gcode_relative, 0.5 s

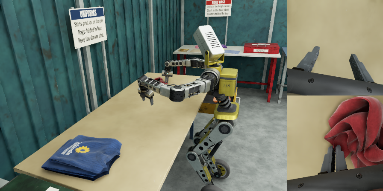R 574 -481 835, 11 -5 -99, 95 29 9, 5. L 452 297 950, 5 -41 -91, -93 30 -19, 70. Base. Camera -182 1711 1620, 40 -84 -37, -91 -41 -5

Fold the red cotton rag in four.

T1 G91 G1 X3.7 Y1.3 Z1.3 A0.0 B0.0 C0.0 S0.0
